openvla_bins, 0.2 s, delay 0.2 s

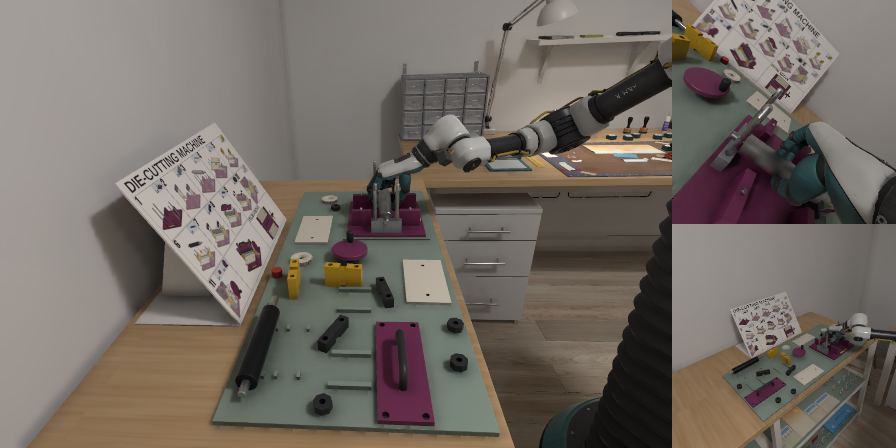R 124 -49 997, -17 86 48, -98 -18 -1, 25, tips 15 27 124, 23 67 125, 5 67 125, -10 43 56, -22 42 51. Base. Camera 455, -4 -90 -44

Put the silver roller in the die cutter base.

128 128 128 128 128 128 73 126 112 133 128 137 130 128 137 131 128 128 128 128 128 128 128 128 128
